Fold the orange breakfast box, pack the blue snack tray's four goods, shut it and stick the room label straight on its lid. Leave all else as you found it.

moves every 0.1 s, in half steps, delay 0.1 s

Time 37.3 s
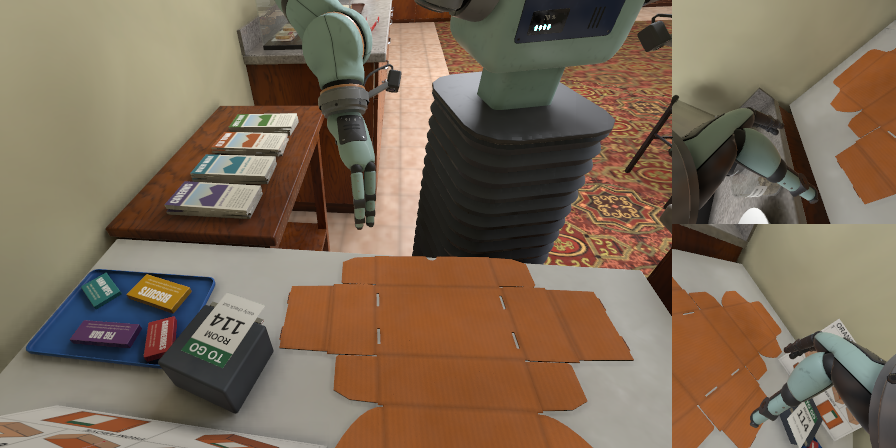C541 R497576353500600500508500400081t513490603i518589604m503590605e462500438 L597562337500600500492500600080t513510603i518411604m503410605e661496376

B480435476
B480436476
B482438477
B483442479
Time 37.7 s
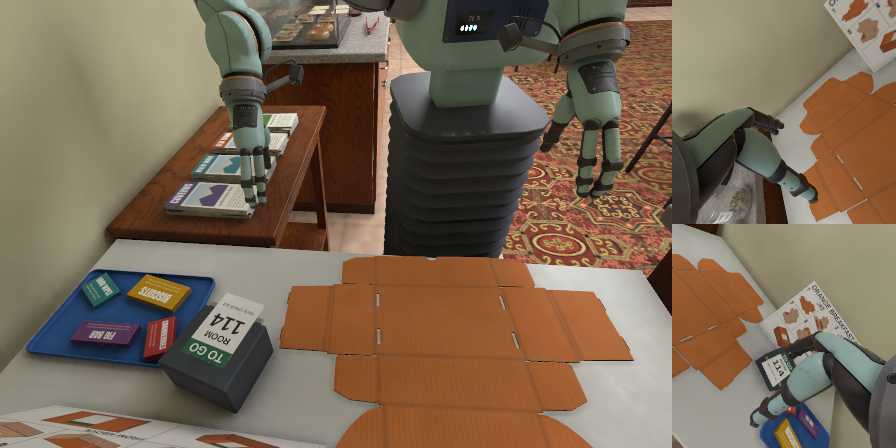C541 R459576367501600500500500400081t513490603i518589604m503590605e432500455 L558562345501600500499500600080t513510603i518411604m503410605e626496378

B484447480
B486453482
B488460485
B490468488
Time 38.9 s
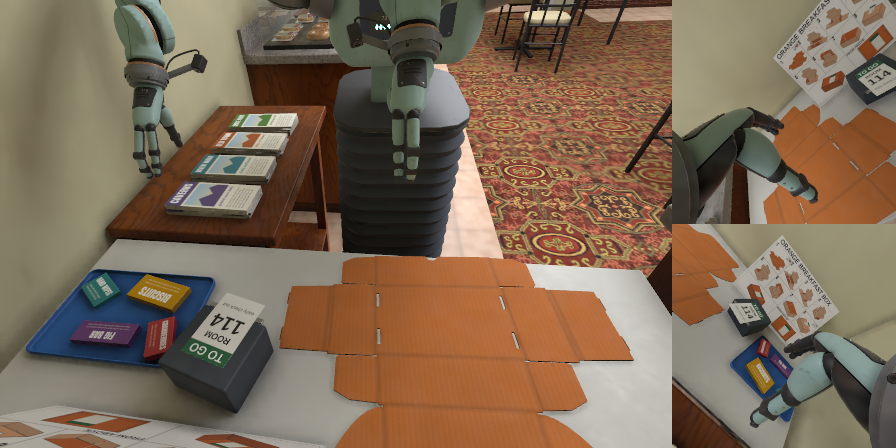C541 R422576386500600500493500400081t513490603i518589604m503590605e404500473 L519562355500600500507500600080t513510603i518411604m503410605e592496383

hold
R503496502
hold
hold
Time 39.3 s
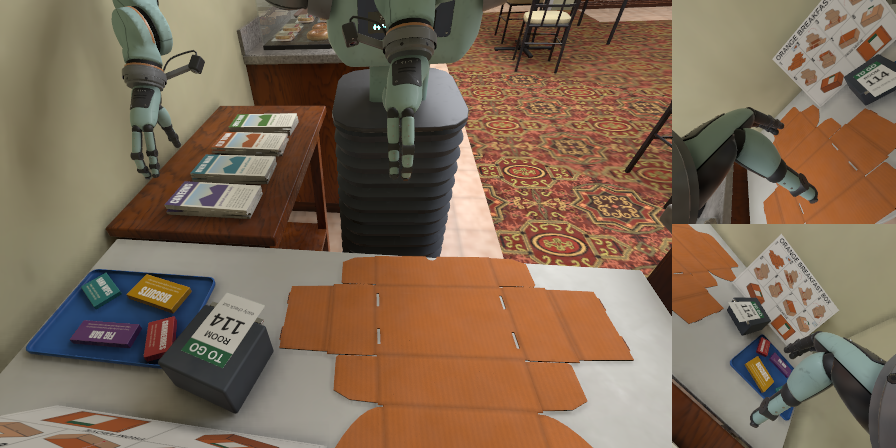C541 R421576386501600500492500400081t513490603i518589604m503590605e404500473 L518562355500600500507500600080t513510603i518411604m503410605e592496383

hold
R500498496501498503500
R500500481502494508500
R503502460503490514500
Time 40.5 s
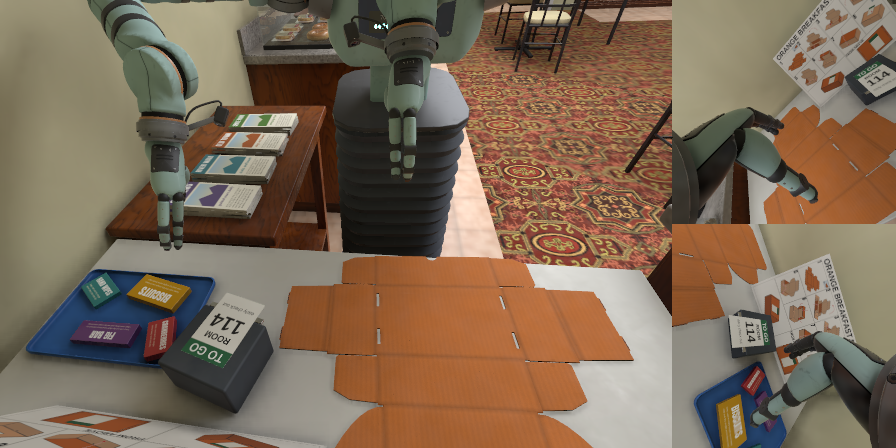C541 R442586346473596504523510403081t513490603i518589604m503590605e412521423 L518562355500600500507500600080t513510603i518411604m503410605e592496383

R622550445508490495500e568606422
R615548465509492494500e571598440
R602546482510494492500e567588459
R585540495509498489500e559574473
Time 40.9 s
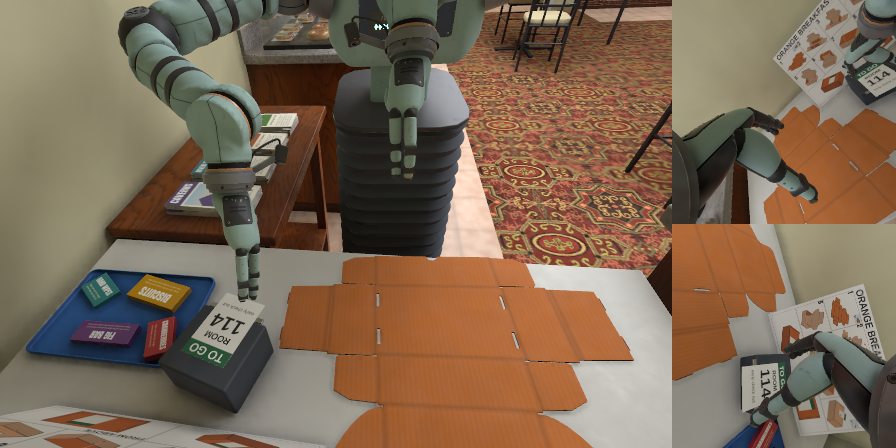C541 R468597335476597509531517406081t513490603i518589604m503590605e426542409 L519562355500600500507500600080t513510603i518411604m503410605e592496383

R564530502508498491500e548556482
R540518503506498494500e534536490
R520508503e519520495
R508500502
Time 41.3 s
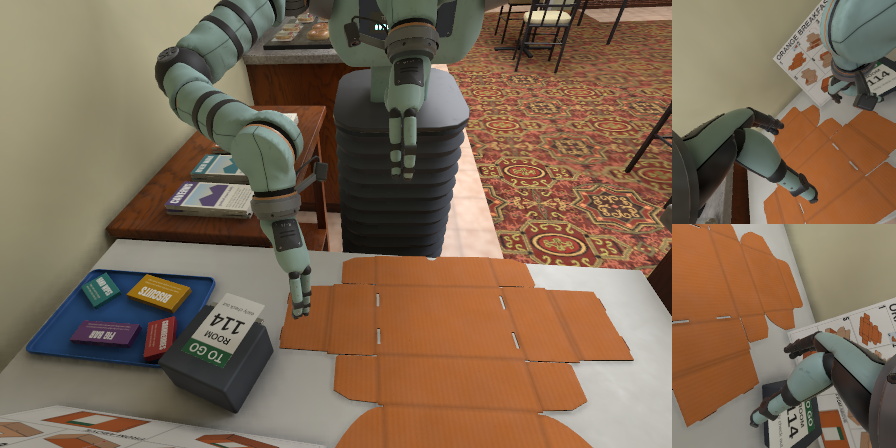C541 R480603335481597515533521408081t513490603i518589604m503590605e434550407 L519562355500600500507500600080t513510603i518411604m503410605e592496383

hold
hold
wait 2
R502494504
hold
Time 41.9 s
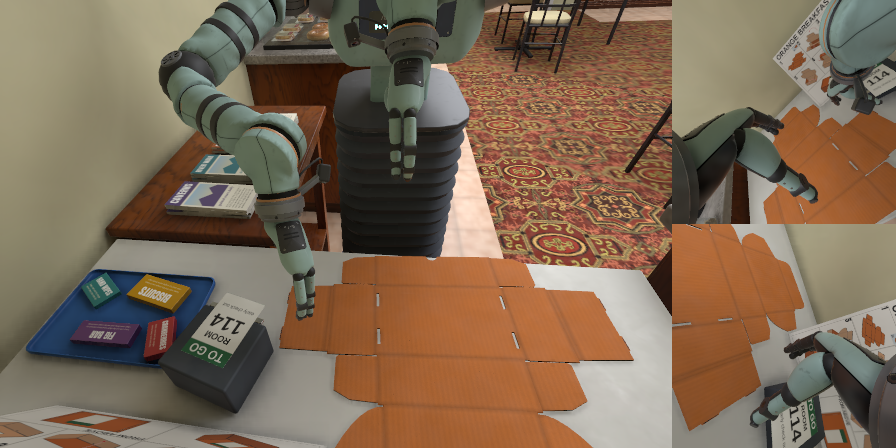C541 R480604335482597515533520408081t513490603i518589604m503590605e433550407 L518562355500600500507500600080t513510603i518411604m503410605e592496383

hold
hold
R502532497 L535522489501504498500
R501568491 L568546476505510496500
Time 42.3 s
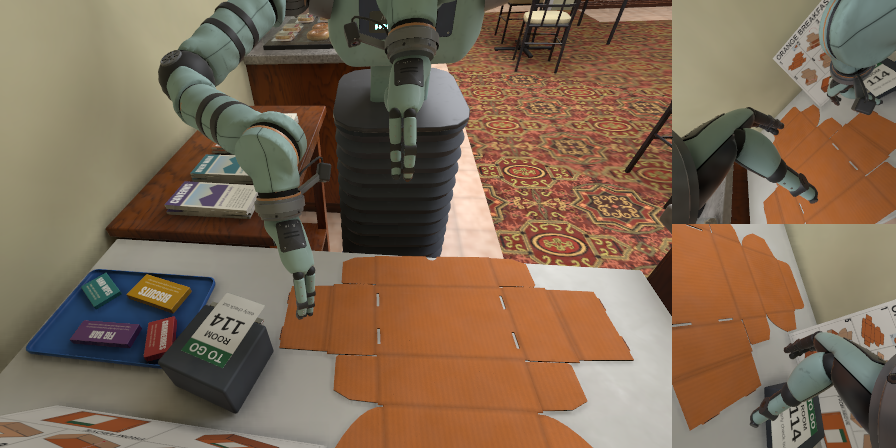C541 R480606335482597515533520408081t513490603i518589604m503590605e434552407 L521564354501600500508500600080t513510603i518411604m503410605e595497382

R503582488 L583556471505512496500
R505582489 L584556469505512496500
R502576497 L583556471505512496500
R501566503 L579554473503512495500
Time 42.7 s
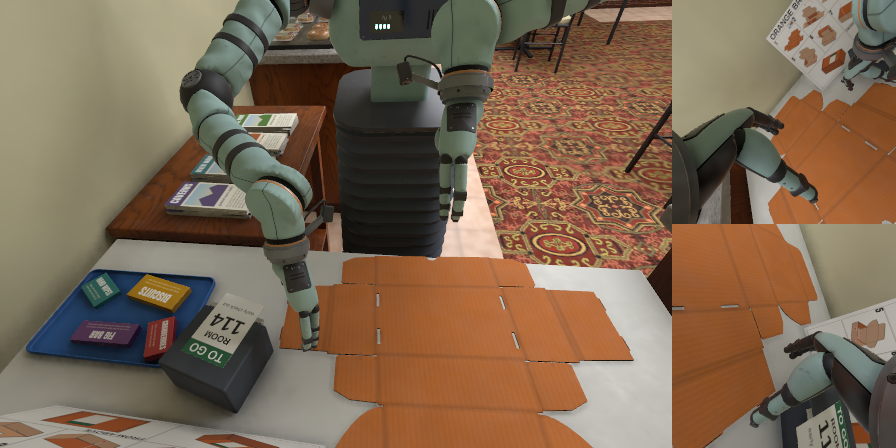C541 R480625332482597515533521408081t513490603i518589604m503590605e441560407 L539577347504600504518495598080t513510603i518411604m503410605e611507382

R500548504 L577552474503512495500
R499528502 L578552472506510494500
R501514503 L579554471506510494500
L579556471503512495500
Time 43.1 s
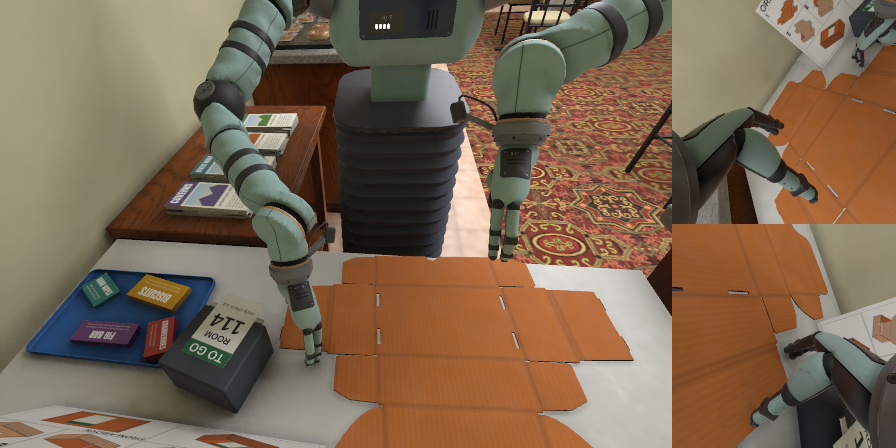C541 R480632332482597514533520408081t513490603i518589604m503589605e444563408 L557589341509599508526490596080t513510603i518411604m503410605e624515385

L579556471503512495500
R499504502 L577556470505510496500e531524514
Rm501502501 L577554470505510496500e523522512
L577552470503512495500e521526512
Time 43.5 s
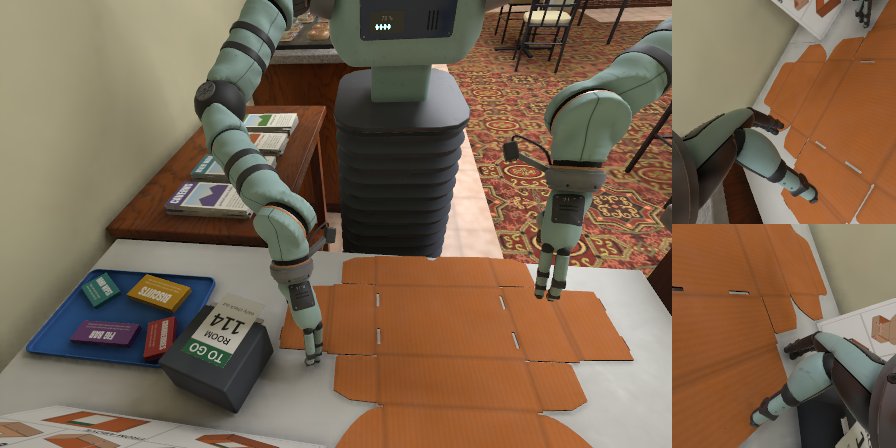C541 R480632332482597513533519408081t513490603i518589604m503588605e444564408 L574602334513599510534486593080t513510603i518411604m503410605e631521389

L579554471503512495500e516526512
Rm501504500 L579556471503512495500
L576554471503512495500
Rm502504500 L569556474504512493500
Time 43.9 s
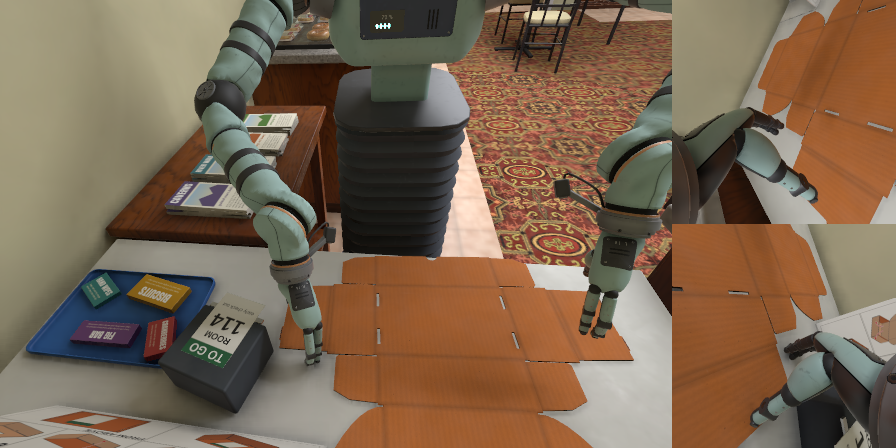C541 R480632332482597513533519408081t513490603i518589604m503588605e444563408 L592615328518598512542481589080t513510603i518411604m503410605e633528391

L549568481502508497500
L529576487
Rm502505500 L512560496
L502538501
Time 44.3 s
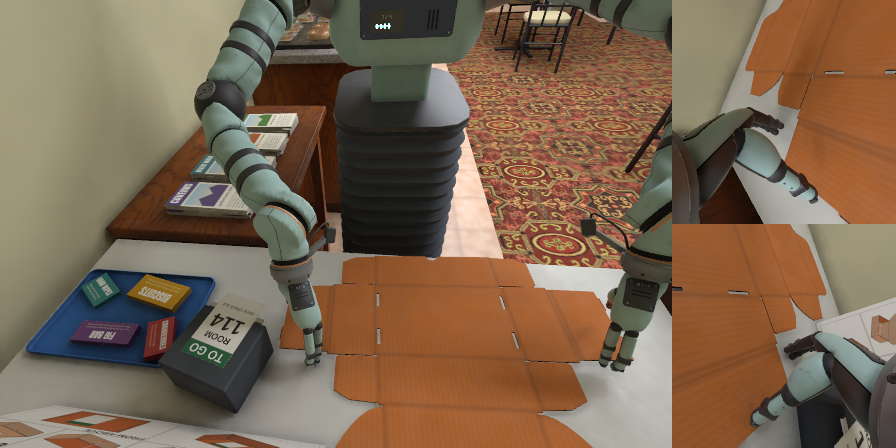C541 R480632332482597513533519408081t513490603i518589604m503588605e444563408 L600630325520597513545479587080t513510603i518411604m503410605e630539391

L497516501
Rm502506500
L499504502
hold
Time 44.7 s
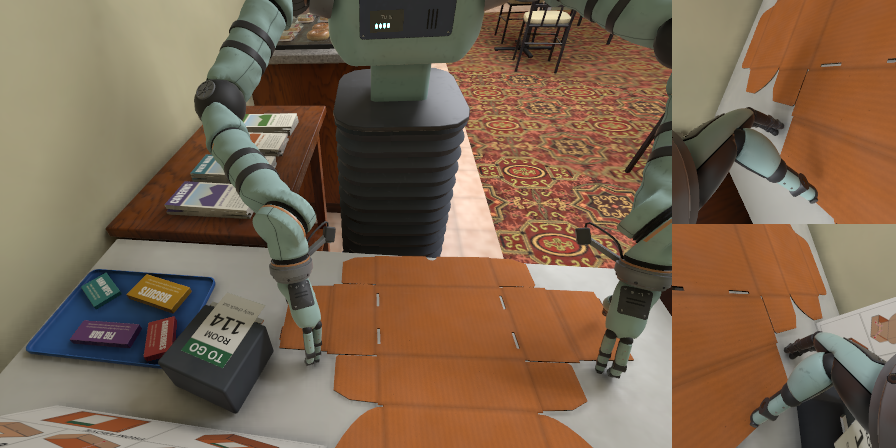C541 R480632332482597513533519408081t513490603i518589604m503589606e444563408 L600632324519597511545481587080t513510603i518411604m503412605e629541391

R500506504 L499504506m501498501
R501502522504500500500m502505499 L499500525504502498500
R500498542504502500500 L500496547504506498500
R503498556504504500500 L500496561503508499500
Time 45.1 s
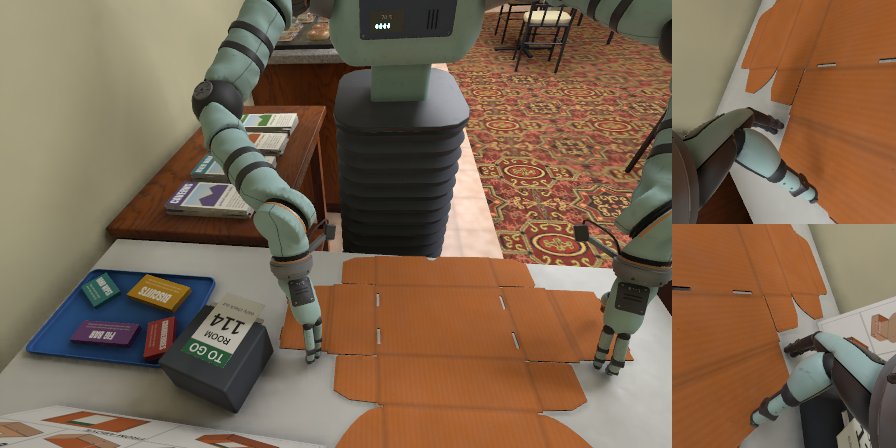C541 R480632336482597514533519407081t513490603i518589604m504596604e440564411 L600632328520597511546481587080t513510603i518411604m503407605e633539393

R504496566504506500500m501498501 L501498571503510499500e535480519
R505498569503506502500m500496501 L504498575503512499500m501503500
R504498566502506501500m499496501 L505498573503512499500
R504498566503506499500m499495501e474504527 L504498566
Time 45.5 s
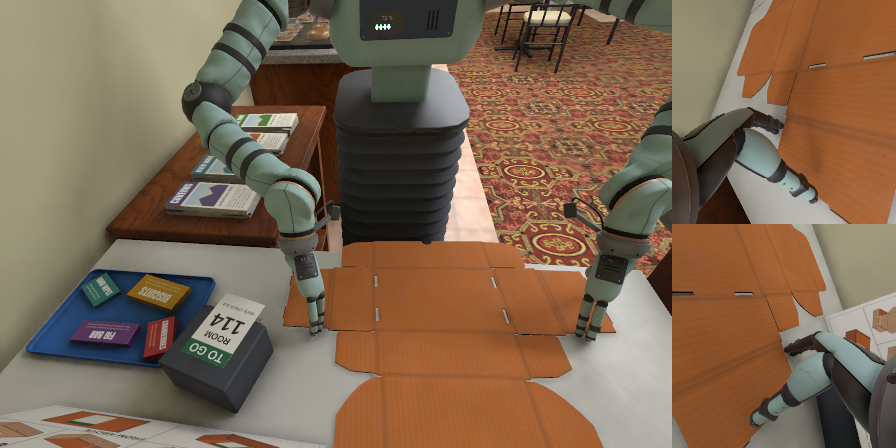C541 R481631350482597515528519406081t513490603i518590604m505593605e433566418 L601632343521597509553481583080t513510603i518410604m504410605e642536398

R504498566503506499500e476502525 L505498554
R505498564502506501500m499498500 L503498534m499500500
R507498562503506499500 L500494512
R507498558 L499476495i500501501
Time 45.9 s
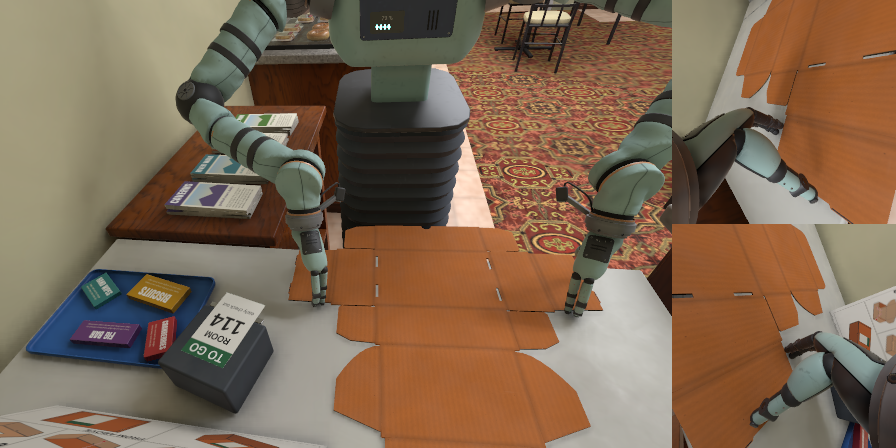C541 R483631364483597516524520405081t513490603i518590604m504589605e428567425 L602631350521597510553480582080t513510603i518410604m504411605e646535402

R507500551i500498501 L497458486
R502500532 L497466489
R499496509 L498486496
R500476493 Li500498499
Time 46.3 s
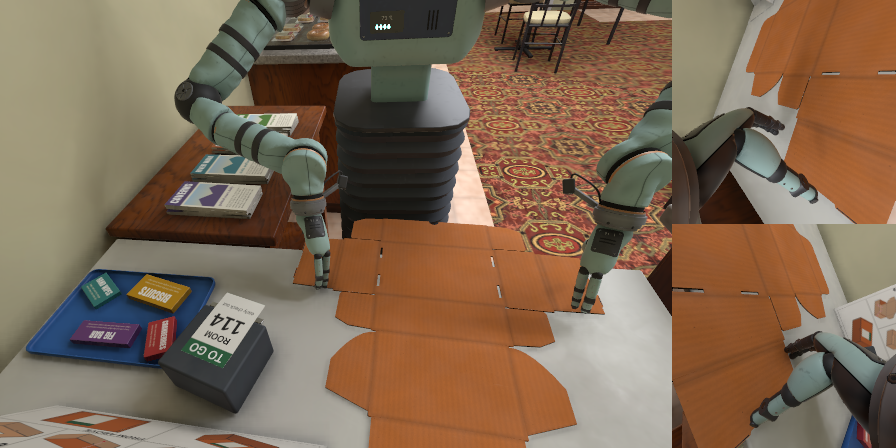C541 R484631371483597517524520405081t513489603i518589604m503589605e426568428 L601626348521597510553480582080t513510603i518413605m503410605e646531401

R498458485
R497468489i501500500
Ri500501500
hold
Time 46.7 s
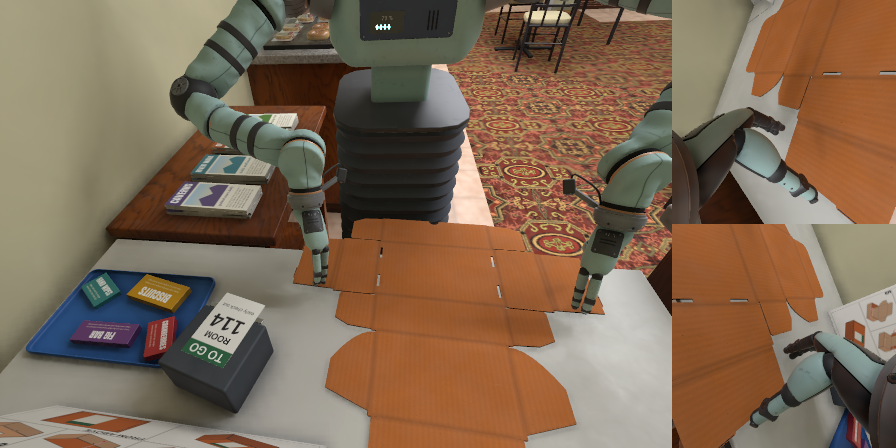C541 R483626368483597517524521405081t513489603i518589604m503589605e425566426 L601626348521597510554480582080t513510603i517415605m503410605e646531401

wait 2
L501496503
R497498501 L500494504
hold
R499498502
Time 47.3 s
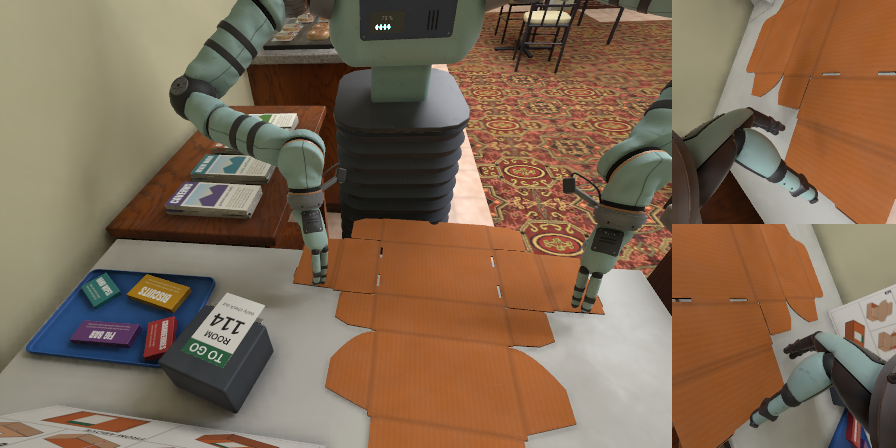C541 R483626368483597517524521405081t513489603i518588605m503589605e425566426 L601625348521597510554480582080t513510603i517415605m503410605e646531401

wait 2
Rt504503501i500503499m500501500
Rt528520501i501507497m500507499
Rt548545491i503520489m500518495
Rt545567474i504526482m500527490
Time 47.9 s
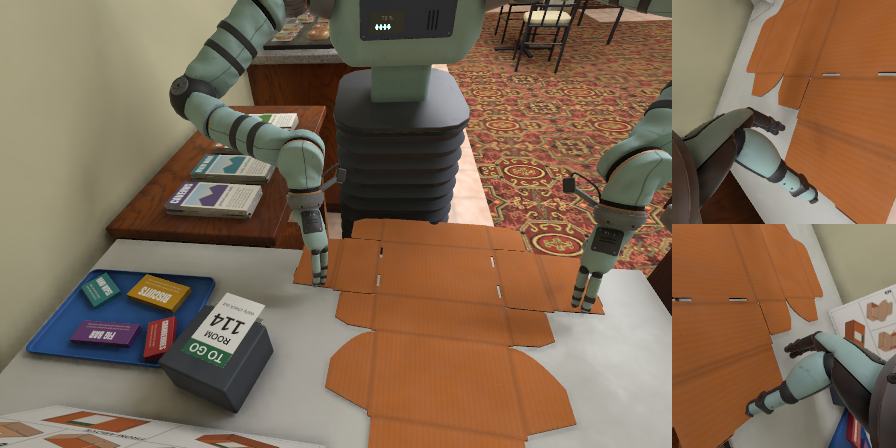C541 R483626368483597517524521405077t540507604i519595602m503597604e425566426 L601625348521597510554480582080t513510603i517415605m503410605e646531401

Rt514575461i504525481m500526487
Rt489557467m500519488
Rt482532481i501507493
Rt491513491i500503497m500507493
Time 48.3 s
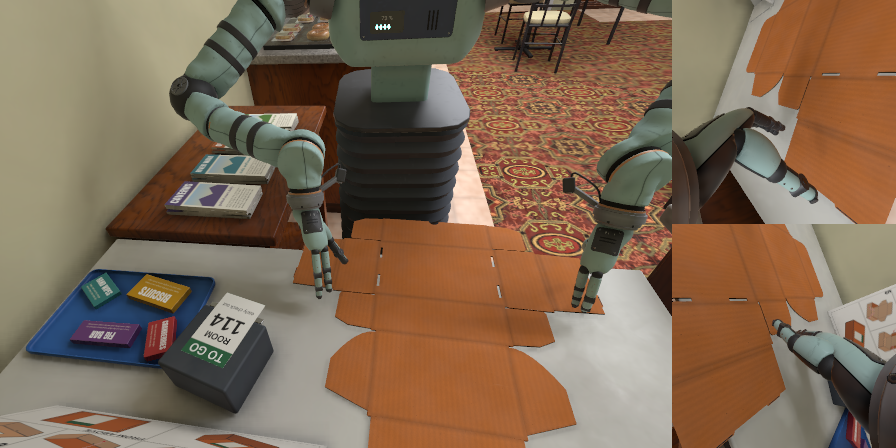C541 R483626368483597517524521405028t554581566i522619584m503625590e425566426 L601625348521597510554480582080t513510603i517415605m503410605e646531401

Rt495505497i500502497
R495500497497494498500t495503500i500502497 L484498514499508502500
R488508486492480490500t495502500 L458500538493524503500
R483514478489470487500i501503497 L442502556490534505500
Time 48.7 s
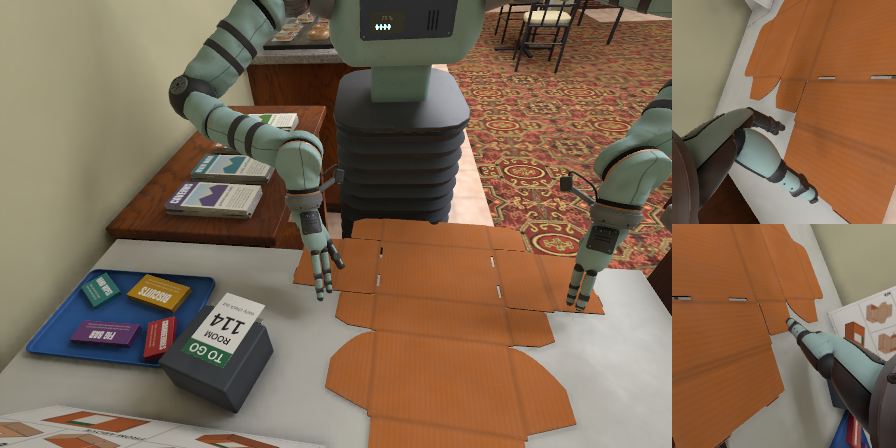C541 R482627366485598514531518407025t548587563i522619584m503629586e424565427 L597626352521598507560482578080t513510603i517415605m503410605e647532402

R480516479490468485500 L438502560490536505500
R480516479490468485500 L438504560491536506500
R481516477489468484500i500501499 L437504558491536506500
R482514475489468484500i500499500 L439504559491534506500
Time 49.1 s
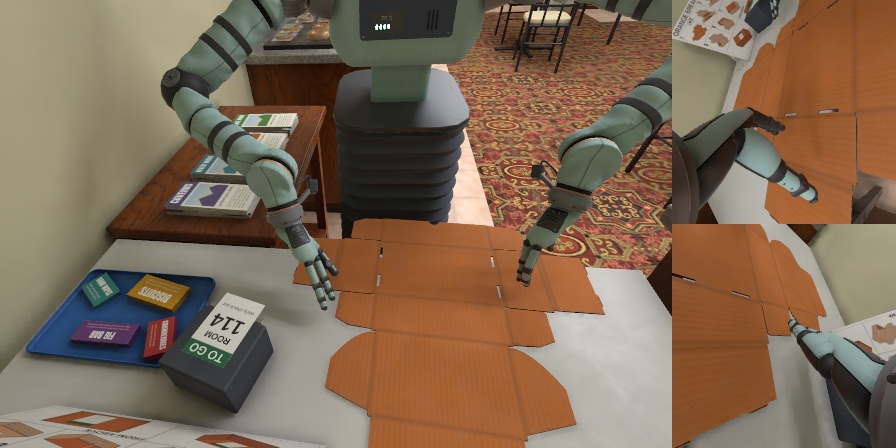C541 R479631361494600504554506416026t546587563i523622580m503629585e420562429 L583627364517598494580490559080t513510603i517415605m503411605e648537405

R480514476489466484500i500499500 L439504559490534505500
R481516477489466484500i500499501 L439504559490536505500
R480516476488470486500 L439504559490536508500
R478514475489470487500 L441504558491536506500e484524492
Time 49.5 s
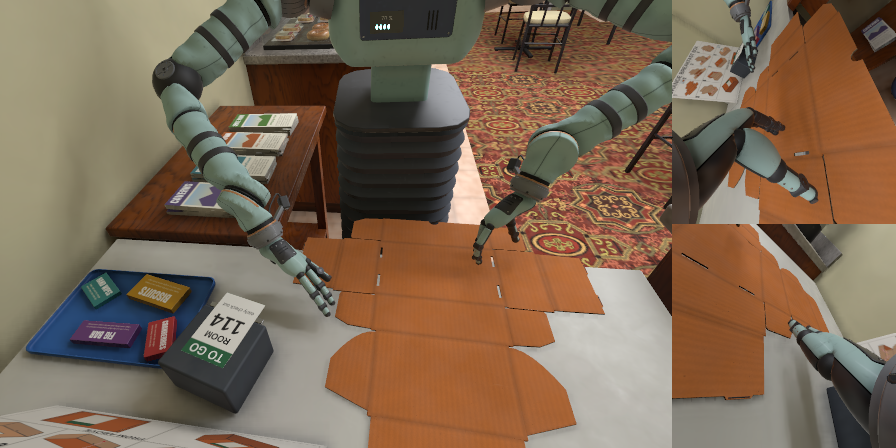C541 R475635355506600496573493432025t546587563i523621581m503629585e420558425 L569628376509598482593498536080t513510603i517415605m503411605e647544406

R481514474489468487500 L440504557491536506500e478524489
R482514475489466484500 L439504559491536506500e476528490
R481516477489466484500 L440504560490534505500e474528489
R489512484489476487500 L454502545492526505500e478520489
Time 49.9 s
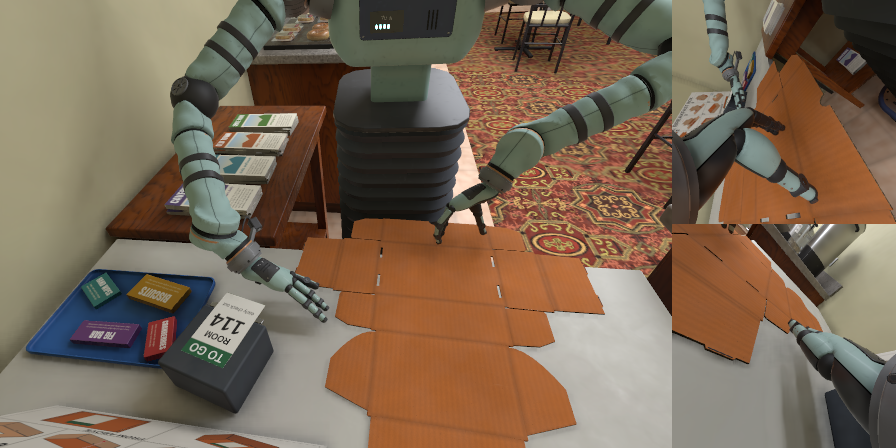C541 R470639349519598491586479453025t546587563i523620582m503629585e429568425 L555630389499597474599503510080t513510603i517415605m503411605e642550403

R497504493494490494500 L480500521498514503500
hold
hold
R501496503499500502500
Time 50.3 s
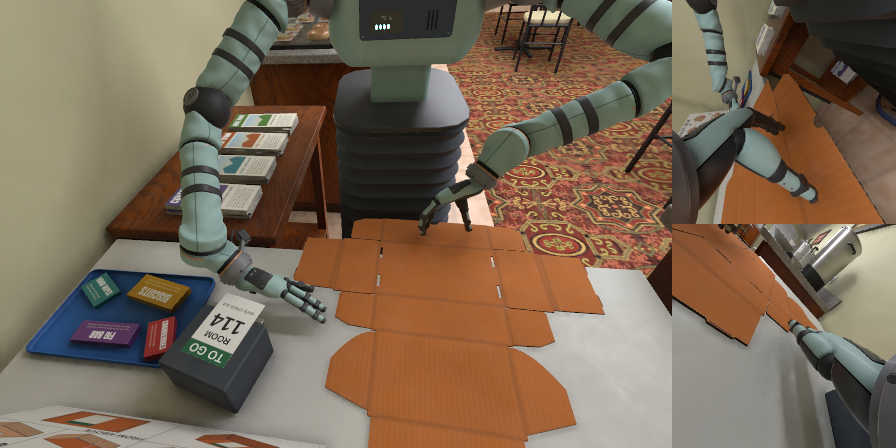C541 R470640347522597490587476458025t546587563i523620582m503629585e431570424 L552630391496596473600505503080t513510603i517415605m503411605e640551403

hold
R502498501 L500500500497500501500
R511506497 L501516503490500501500
R519514495 L502532504482500503500
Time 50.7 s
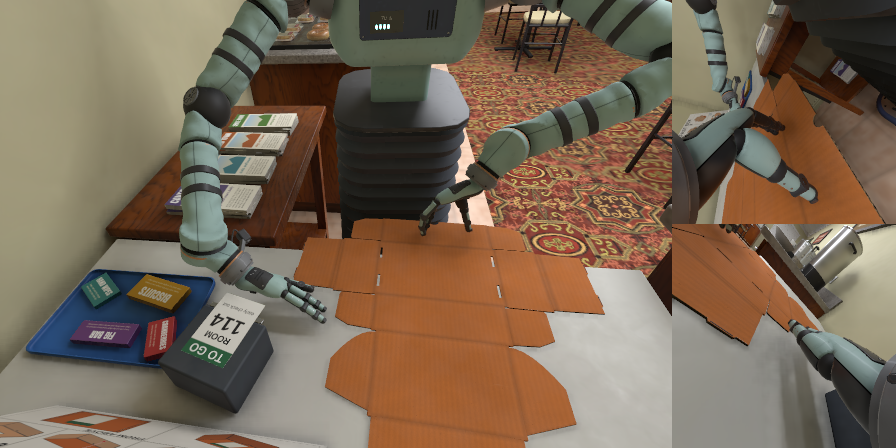C541 R471641347522597490588476458025t546587563i523620582m503629585e432571423 L552632391496595470600505503080t513510603i517415605m503411605e641554405

R514508499 L502538504476500504500
R510498499 L501536505479498504500
R526494488501498503500 L501522505486498503500
R550494476502498504500 L501508503495500501500i501496499
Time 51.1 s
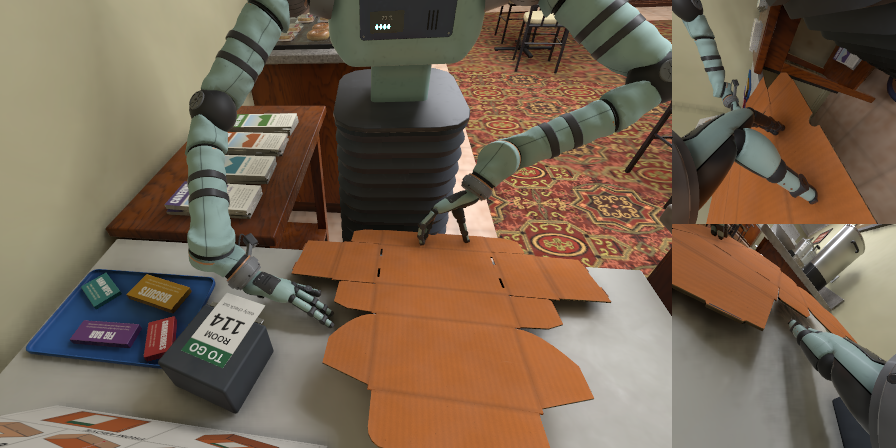C541 R475642346521597490588476459025t546587563i523620582m503629585e436571421 L553639391494590457600508503080t512511603i517414605m503410605e642565414

R561492469503498507500 Li501495498
R564490468503496507500 Li501495498
R563490470501496505500 Li500498499
R557490471501498505500 L502494501
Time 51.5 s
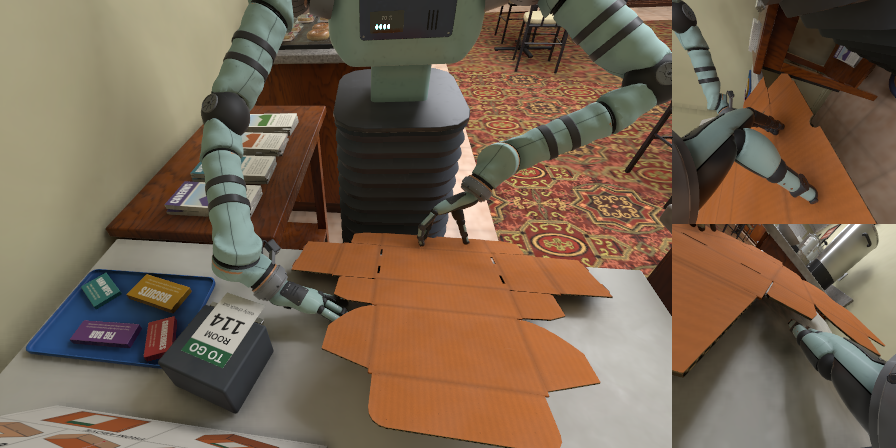C541 R488641339518598493590481460025t546587563i523620582m503629585e446570412 L553639391494590457600508502080t513511603i518413605m503410605e642565414

R536486482499496502500 L500482500496500500500
R513484494498496496500 L498466499492500498500
R500484500497496493500 L497458493490498497500i500497499
R497486501497496493500m501500500 L493456484489498498500
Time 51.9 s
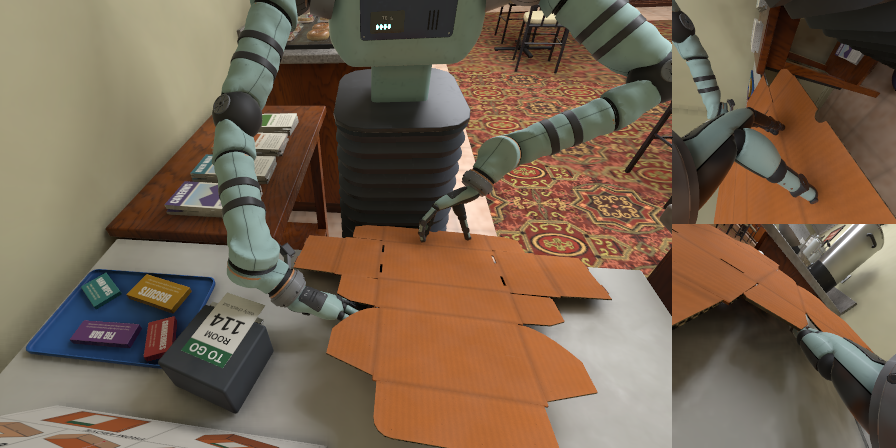C541 R493639336519598492591479463025t546587563i523620582m503629585e450569409 L553633390495588453600507503080t513511603i518414605m503410605e643563414

L485466458484494500500
L478480433478488498500e474514484
L476486420476484497500e465520481
L474486419478484498500e461522483
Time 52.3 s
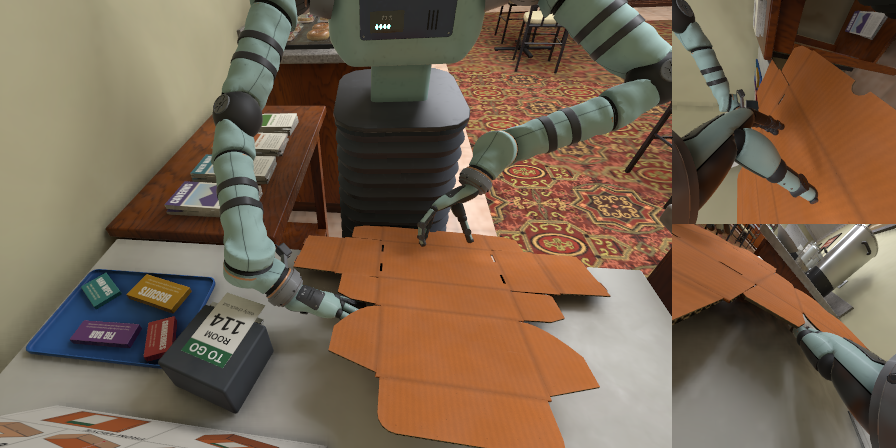C541 R493638335521598492591478464025t546587563i523620582m504629585e450569409 L549628376501580440599506510080t513511603i518412605m503410605e639564410

L480500441482488499500e466524491
R501494503 L489516465488492497500
L495524485493494496500
Rm499500500 L498526496498496496500
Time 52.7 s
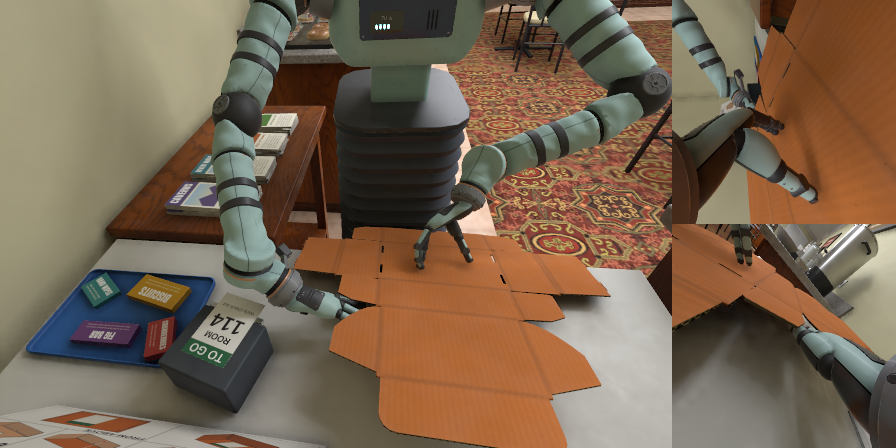C541 R493638335521598492591478464025t546587563i523620582m504629585e450569409 L546631366507575434599505516080t513511603i517412605m503410605e633569410

L500530500500498496500
Rt500501500 L500534500501498494500i502499500
L500526500i503499500
Rt501501499i499501498 L503518499t504499501i506498500
